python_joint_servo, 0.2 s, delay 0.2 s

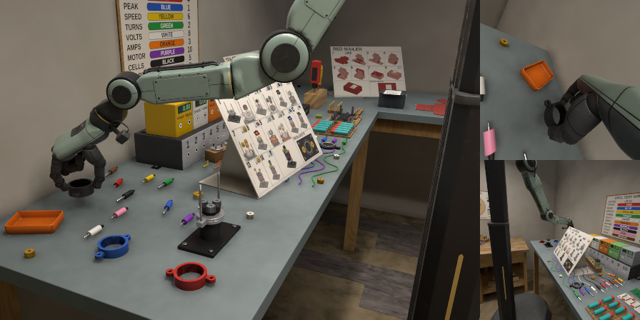R joints -22 24 59 -5 -44 -18, 700 242 56, 17 -22 -96, 80 60 0, 33, tips 20 20 148, 20 92 150, 8 52 78, -13 50 69. Torso joints 819. Base. Camera -4 919 443, 37 -86 -34, -92 -40 1
arm.servo_j([-0.390, 0.419, 1.038, -0.086, -0.762, -0.313])
arm.gripper.move(0.033)
arm.move_thumb(0.020, 0.020, 0.148)
arm.move_index(0.020, 0.092, 0.150)
arm.move_middle(0.008, 0.052, 0.078)
arm.move_ring(-0.013, 0.050, 0.069)
torso.move(0.819)
base.move(0.000, 0.000, 0.000)

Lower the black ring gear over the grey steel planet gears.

arm.servo_j([-0.516, 0.389, 1.151, -0.077, -0.841, -0.328])
arm.gripper.move(0.018)
arm.move_thumb(0.020, 0.028, 0.147)
arm.move_index(0.020, 0.085, 0.149)
arm.move_middle(0.008, 0.054, 0.076)
arm.move_ring(-0.013, 0.051, 0.068)
